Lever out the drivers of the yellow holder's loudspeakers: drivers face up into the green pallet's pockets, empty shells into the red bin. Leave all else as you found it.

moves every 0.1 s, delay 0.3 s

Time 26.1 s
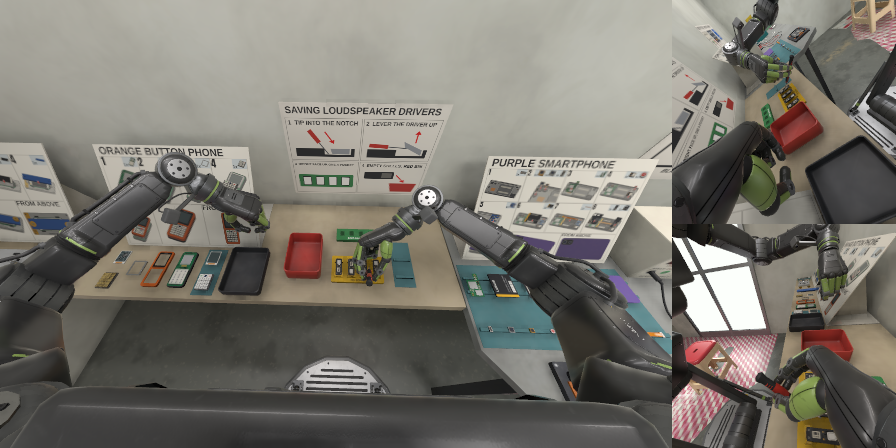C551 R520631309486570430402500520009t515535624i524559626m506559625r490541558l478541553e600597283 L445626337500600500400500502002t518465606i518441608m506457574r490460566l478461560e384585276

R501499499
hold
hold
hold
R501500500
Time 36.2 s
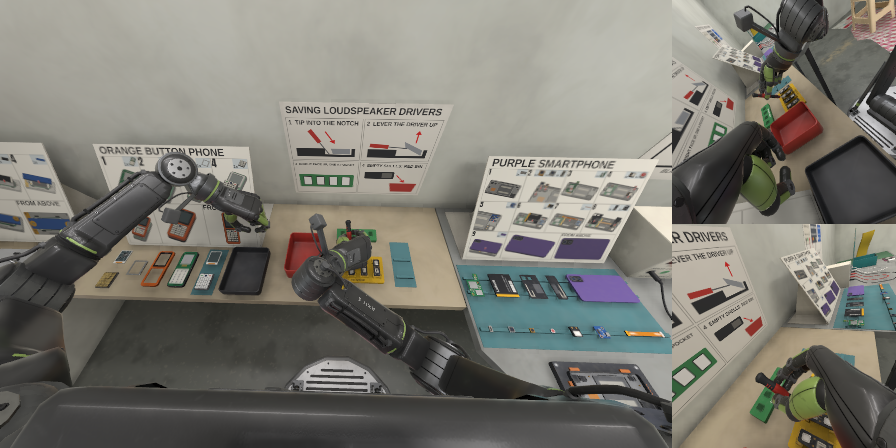C551 R510631337489564576599501514009t515534625i524558626m506558625r490541558l478541553e549630261 L445626337500600500400500502002t518465606i518441608m506457574r490460566l478461560e385585277

hold
R501499500
R501500500
R500501499
R500501498
R501501498499500500500
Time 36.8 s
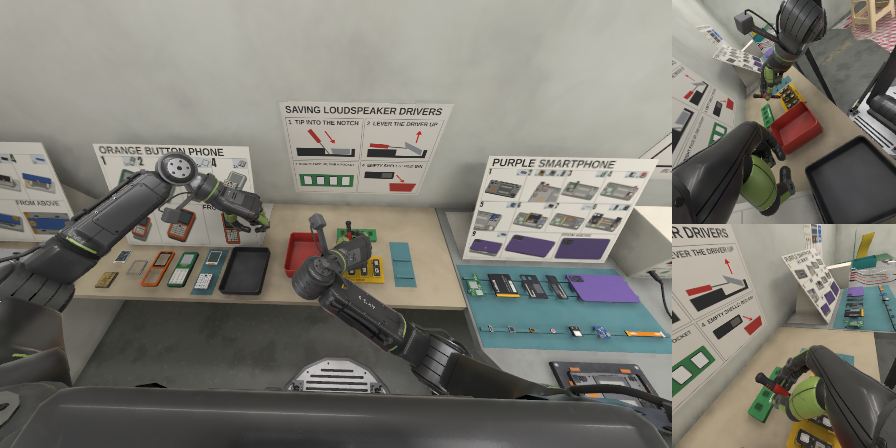C551 R510632337489565575599500514009t515534625i524558626m506558625r490541558l478541553e550629262 L446626337500600500400500502002t518465606i518441608m506457574r490460566l478461560e385585277

R501501500497500500500
R500503504492500499500e496494512
R499505508487500498500e495490521
R499507510484500498500e489491518
R499507510483500498500e481493509
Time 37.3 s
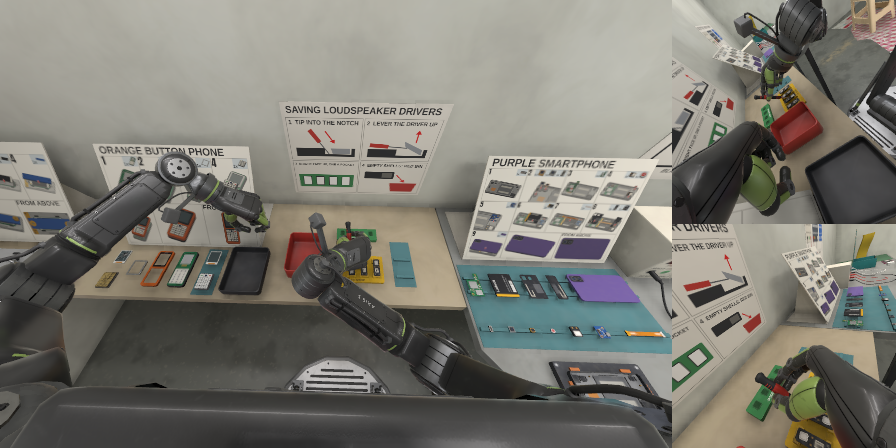C551 R510633337489567574599500514009t515534625i524558626m506558625r490541558l478541553e550629262 L445626337500600500400500502002t518465606i518441608m506457574r490460566l478461560e385585277

R499507508484500498500e477495503
R500505504489500499500e482496501
R501502501495500499500e492498500
hold
hold
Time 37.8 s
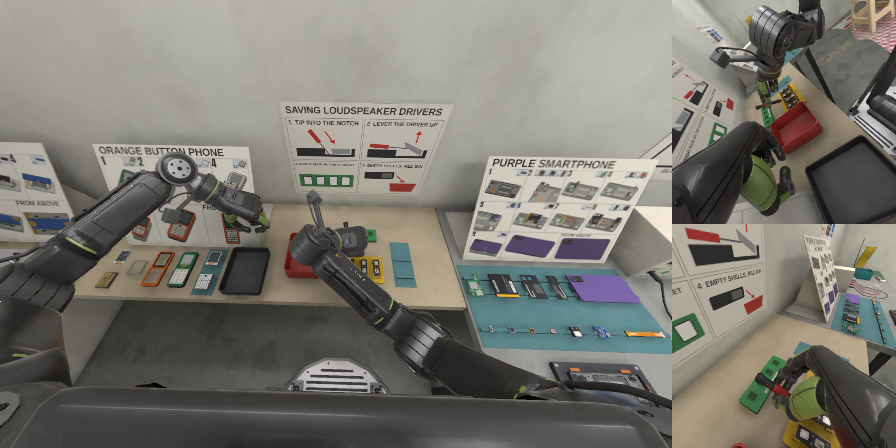C551 R509638342492586550599501514009t515534625i524559626m506558625r490541558l478541553e542625269 L446626337500600500400500502002t518465606i518441608m506457574r490460566l478461560e385585276

hold
R501497501
R501496502502500501500
R501493500505500501500e505500503
R501491498507498501500e512501504
R500493500504491500500e521499509
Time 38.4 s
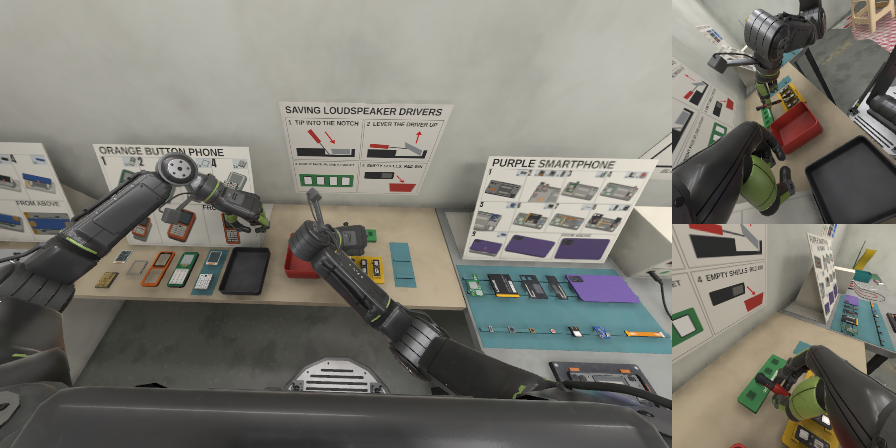C551 R509638342493587548599500514009t515534625i524559626m506558625r490541558l478541553e540625269 L446626337500600500400500502002t518465606i518441608m506457574r490460566l478461560e385585277

R499496502499482499500e530496514
R498497503495474498500e533495512
R497497503494469498500e535494511
R497497501494467497500
R498497498495467496500e535492507
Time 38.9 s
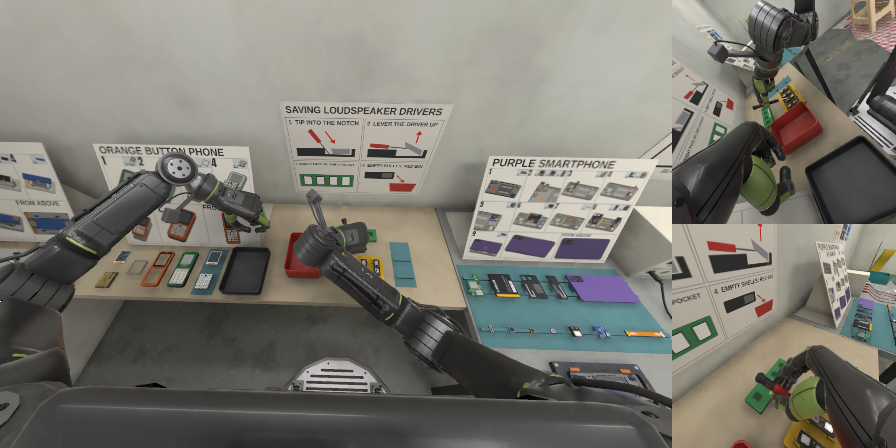C551 R508635343486585551596499528009t515534625i524559626m506558625r490541558l478541553e549624273 L446626337500600500400500502002t518465606i518441608m506457574r490460566l478461560e385585277

R499497496496467495500
R501498494496467495500e531494500
R502499492497467495500e531493499
R504500489498466494500
R508501487498466493500
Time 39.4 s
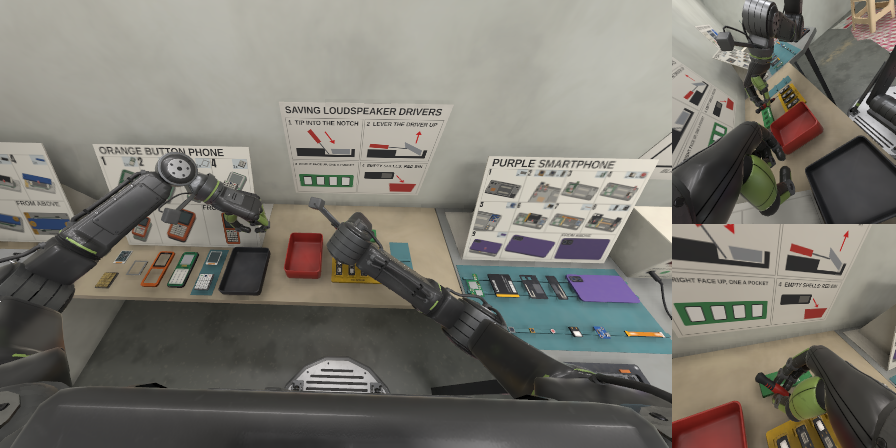C551 R505635342468591527562499578009t515534625i524559626m506558625r490541558l478541553e568620277 L445626337500600500400500502002t518465606i518441608m506457574r490460566l478461560e384585276

R511502486499467493500
R513502486500467494500
R516502485500467494500
R520503485501467494500
R523503485503467494500e536472495
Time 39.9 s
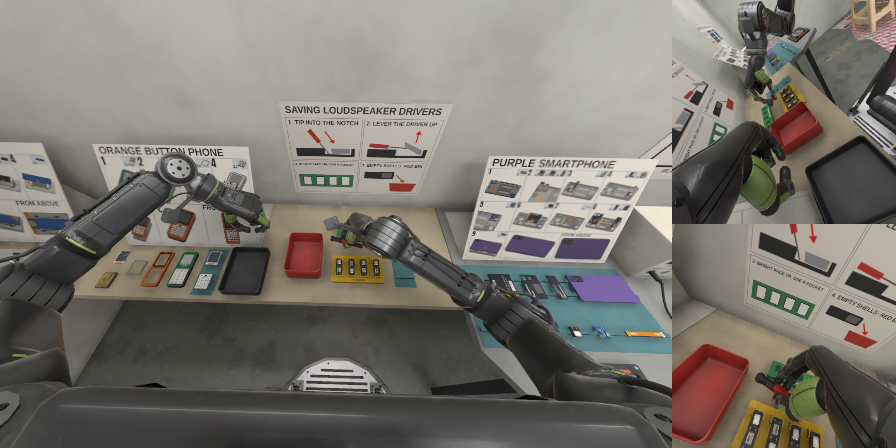C551 R508636336471596502503499600009t515534625i524559626m506558625r490541558l478541553e587614276 L445626337500600500400500502002t518465606i518441608m506457574r490460566l478461560e384585276

R526504486504467494500
R529505488504467494500
R532507490504467495500t499506498i499496498
R535507491505466496500
R538507494505466496500
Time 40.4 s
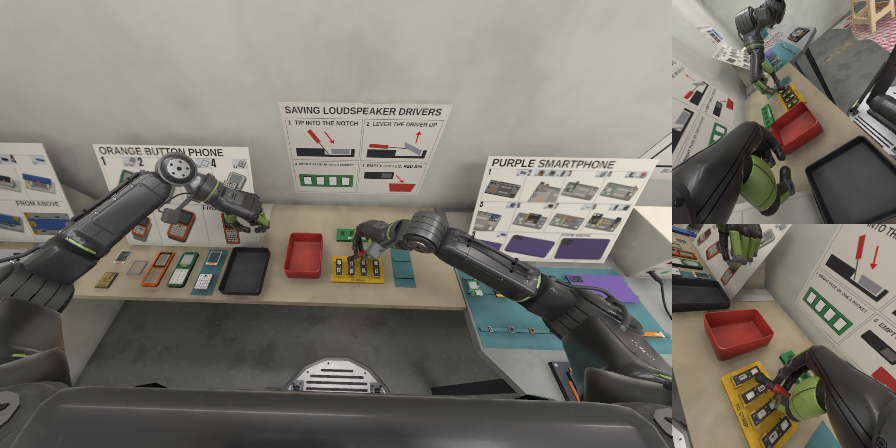C551 R519638327485599491443499582009t515534625i524559626m506558625r490541558l478541553e606601274 L445626337500600500400500502002t518465606i518441608m506457574r490460566l478461560e384585276

R539508496506467497500
R536507499506470498500
R531507500505474499500
R521512500503482499500
R512516499502490499500t502507498m500497498
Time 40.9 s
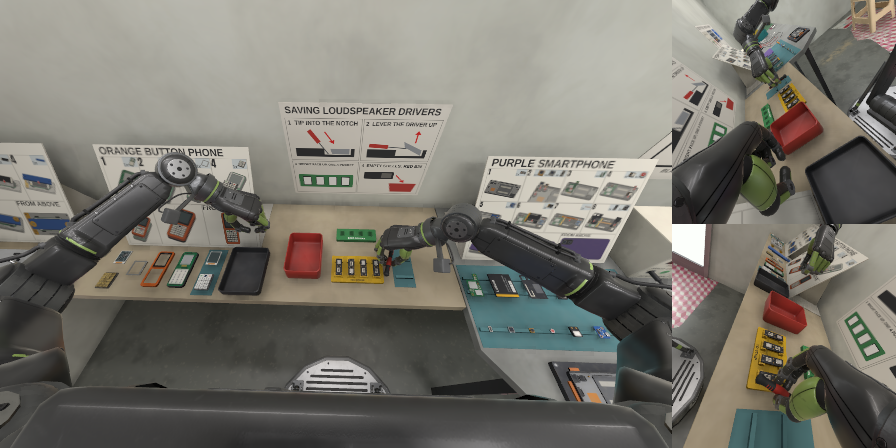C551 R536642324497600495408499538009t514534624i524558625m506559625r490541558l478541553e617589269 L445626337500600500400500502002t518465606i518441608m506457574r490460566l478461560e384585276

R505511499
R501503499500499499500
hold
R500499499
hold
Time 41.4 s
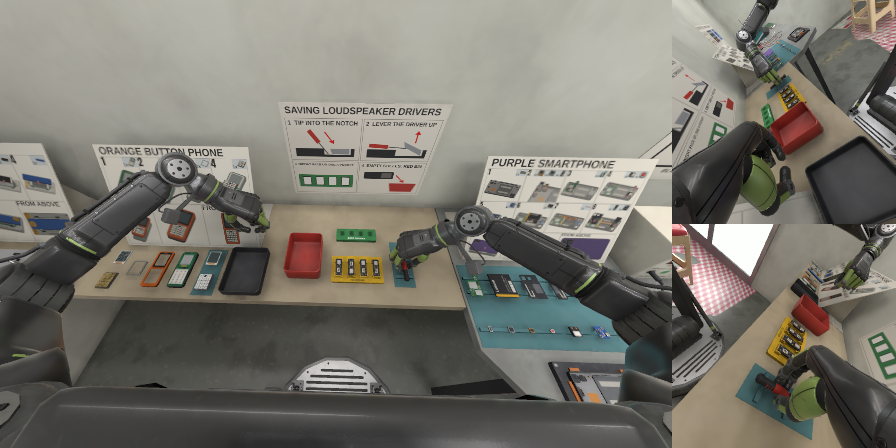C551 R549649324499600501400499504009t515534624i524558625m506558625r490541558l478541553e618589267 L445626337500600500400500502002t518465606i518441608m506457574r490460566l478461560e384585276

R500501499
R500503499
R500504499
hold
R500501499
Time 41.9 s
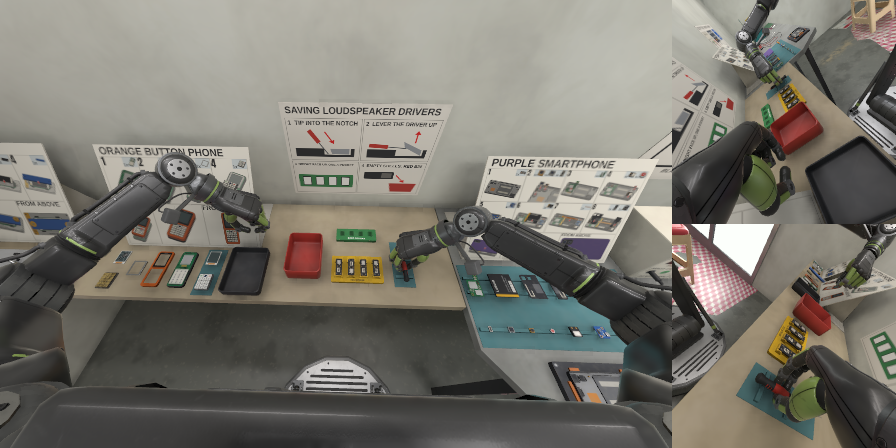C551 R549649324500600501400500504009t515534624i524558625m506558625r490541558l478541553e618589268 L445626337500600500400500502002t518465606i518441608m506457574r490460566l478461560e384585276

R500502500t500505499i499498500m500498499
Rt500502500i500499500m500499500
R500499499t500499500i500501500m500501500
Rt500497500i500503500m500503500
Rt500495500i500505500m500505500
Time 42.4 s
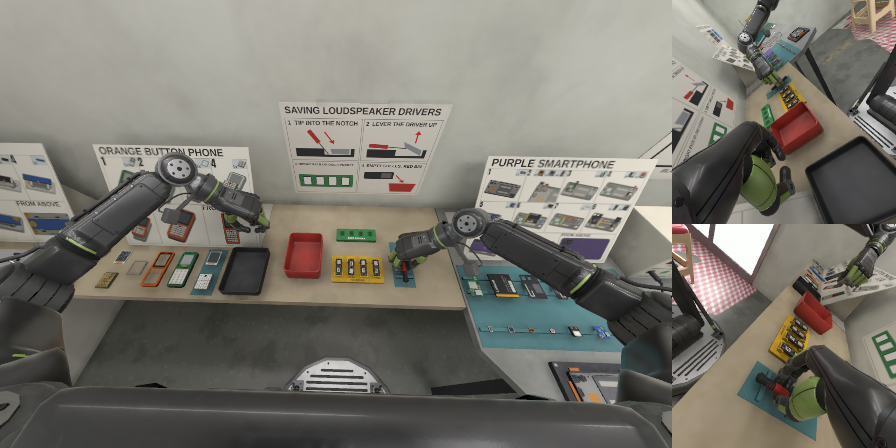C551 R549651324500600501400500504009t515534624i524558625m506558625r490541558l478541553e618590268 L445626337500600500400500502002t518465606i518441608m506457574r490460566l478461560e384585276

Rt500494500i500506500m500506500r500499503l500500502
Rt500496500r500498503l500500503
Rr500499506l500499503
Rm500501501l500500503
Rl500500502
Rr500500502l500500502
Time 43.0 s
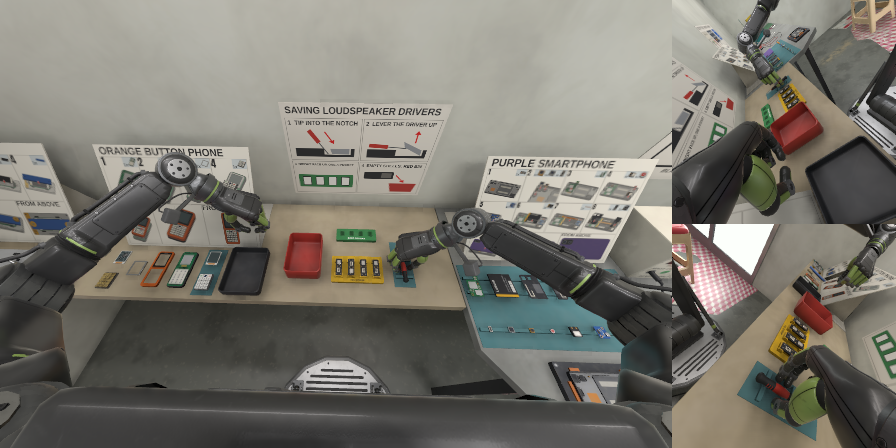C551 R549651324500600501400500504023t515527625i524565625m506565625r490540560l478541555e617590268 L445626337500600500400500502002t518465606i518441608m506457574r490460566l478461560e384585276

hold
Rl501499502
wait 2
R500488499 L514502496
R502477498 L528505493500499500500
R511471497 L539507491500498500500
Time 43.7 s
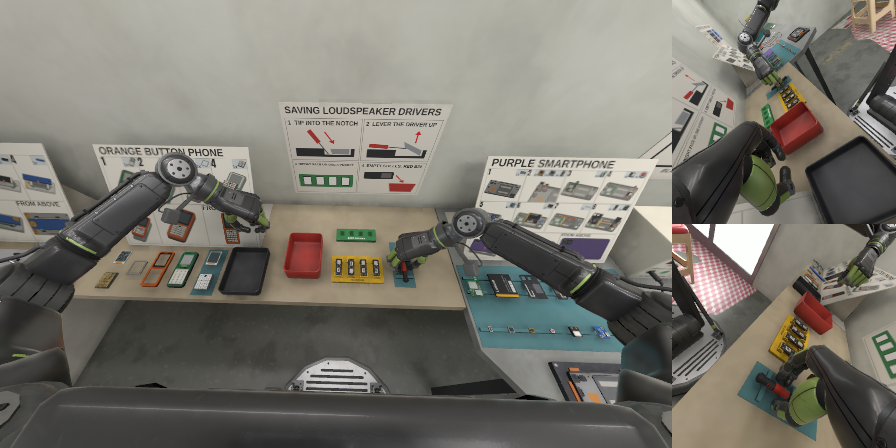C551 R549651324500600501400500504024t515527625i524566625m506566626r490540566l479539559e618590268 L445626337500600500400500502002t518465606i518441608m506457574r490460566l478461560e384585276

R522470495 L544508490500498500500
R529472494 L546509489500498500500
R532476494 L546509489
R528481494 L546509489500499500500
R521486495 L546509489500498500500
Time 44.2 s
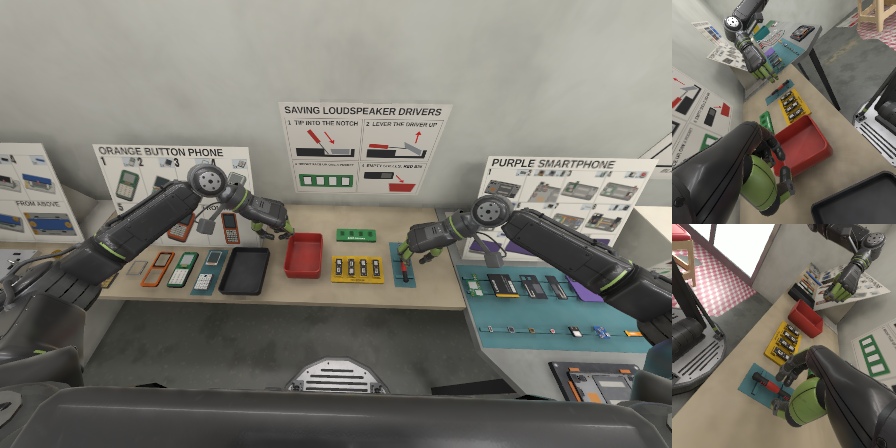C551 R555638323500600501400500504024t515527625i524566625m506566626r490540566l479539560e622584265 L463630333500600500400500499002t518465606i518441608m506457574r490460566l478461560e389590280

R510492497 L546509489
L544510489500498500500
R500499500 L539517490
L533524492500499499500
L519528495501499499500
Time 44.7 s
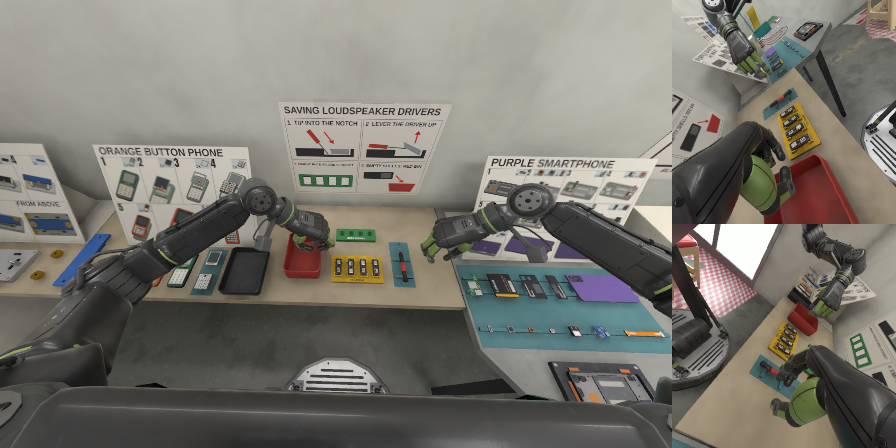C551 R566630321500600501400500504024t515527625i524566625m506566626r490540566l479539560e627577258 L489635328500600500400500496002t518465606i518441608m506457574r490460566l478461560e402598287

L505526498
L498516499
hold
L499499499500500500500
R499499499
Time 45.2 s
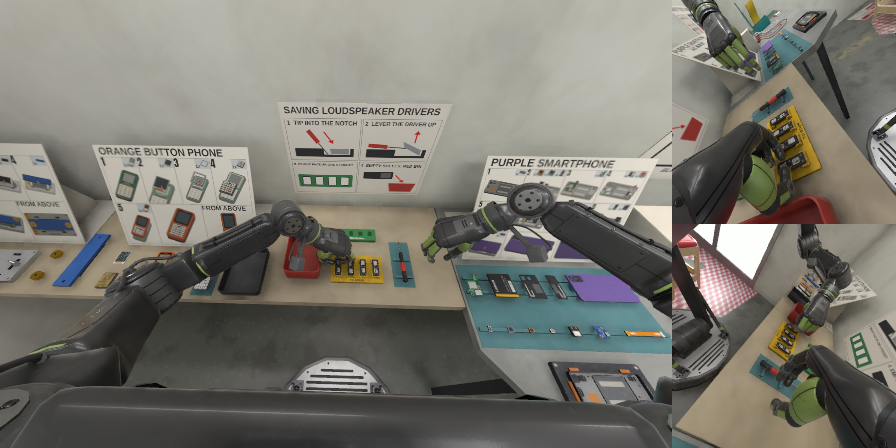C551 R566631321500600501400500504024t515527625i524566625m506566626r490540566l479539560e626577258 L500649325500600500400500494002t518465606i518441608m506457574r490460566l478461560e412605288

hold
hold
R498499499 L498499499
hold
hold
hold
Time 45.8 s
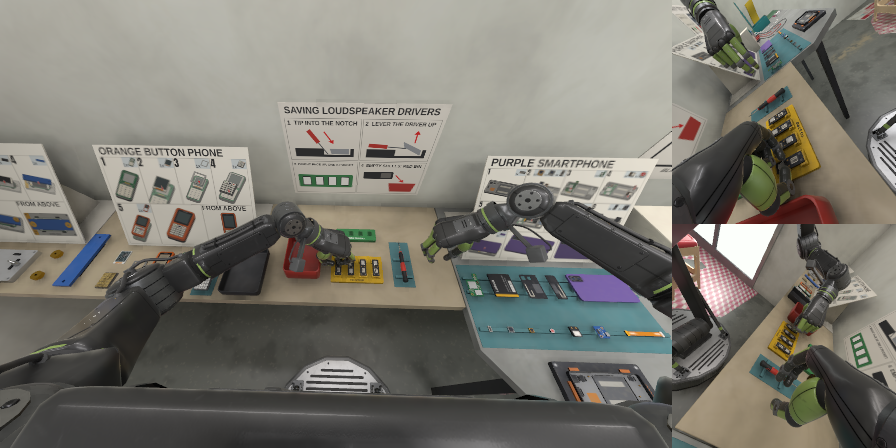C551 R566631321500600501400500504024t515527625i524566625m506566626r490540566l479539560e626577258 L500649325500600500400500494002t518465606i518441608m506457574r490460566l478461560e412606288

L499500500500499500500
L500500502500497500500
L501500504500496500500
L501500504500497500500
L501501503500497500500
L501501503
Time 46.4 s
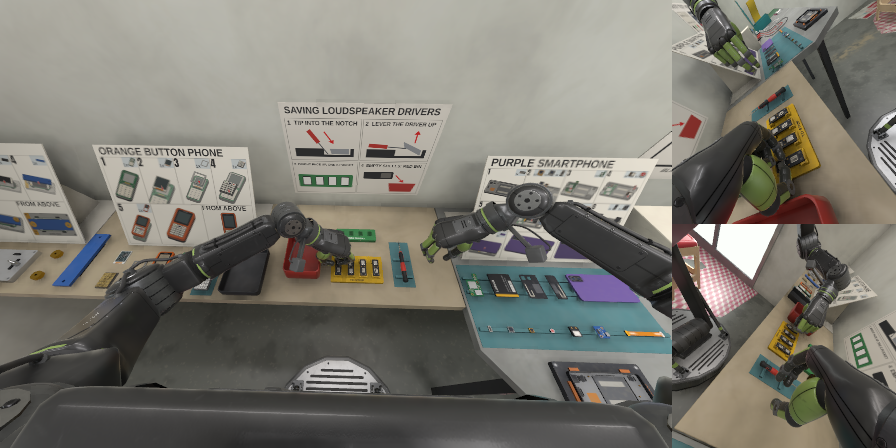C551 R566631321500600501400500504024t515527625i524566625m506566626r490540566l479539560e626577259 L500649326500600500400500492002t518465606i518441608m506457574r490460566l478461560e412606288

L500501502501499500500
L500500501
L500500499
L500501500
hold
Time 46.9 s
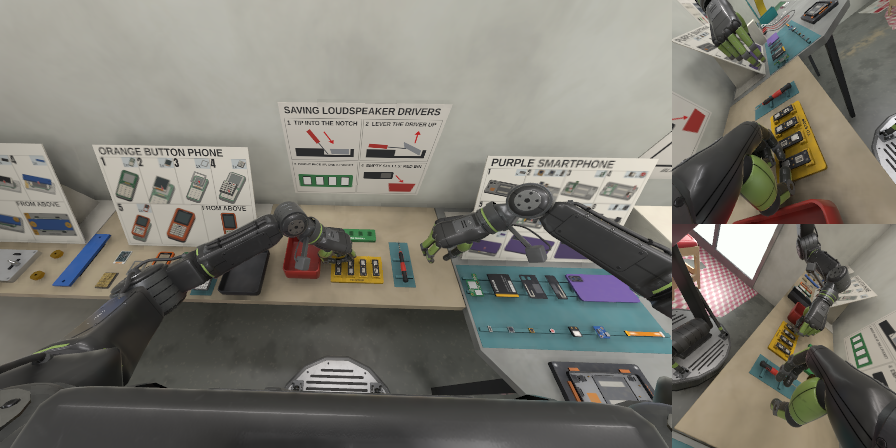C551 R566631321500600501400500504024t515527625i524566625m506566626r490540566l479539560e626577259 L501650328500600500401500487002t518465606i518441608m506457574r490460566l478461560e413606288

L500500500
L500500500
L500501500
hold
L500501500
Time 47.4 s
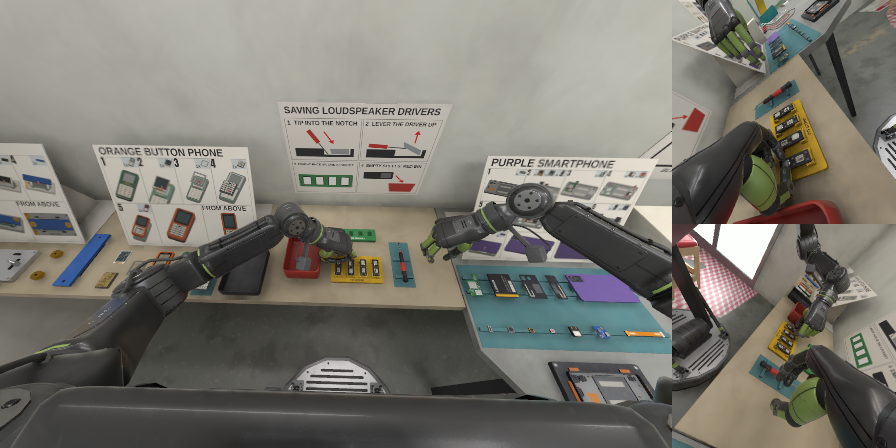C551 R566631321500600501400500504024t515527625i524566625m506566626r490540566l479539560e626577259 L502651328500600500401500487002t518465606i518441608m506457574r490460566l478461560e414607288

hold
L499499499
hold
hold
Li500499500
